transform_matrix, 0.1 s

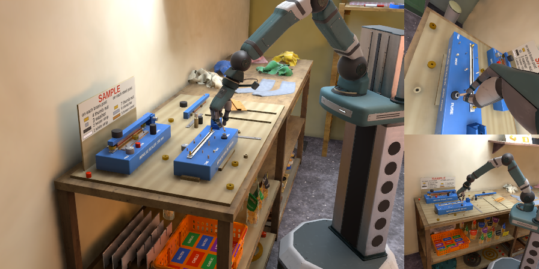R 633 52 129, -15 -17 -97, 94 28 -20, 0, tips 15 38 124, 16 55 125, 6 45 65. Base. Camera 1187 1494 701, -29 -88 -37, -95 31 1
matrix: -0.309 0.939 -0.153 0.633 0.944 0.283 -0.169 0.052 -0.115 -0.197 -0.974 0.129; gripper: 0.000; thumb: 0.015 0.038 0.124; index: 0.016 0.055 0.125; middle: 0.006 0.045 0.065
base: 0.000 0.000 0.000

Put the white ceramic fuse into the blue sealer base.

matrix: -0.284 0.946 -0.155 0.632 0.953 0.260 -0.157 0.052 -0.108 -0.192 -0.975 0.124; thumb: 0.016 0.043 0.123; index: 0.017 0.050 0.123
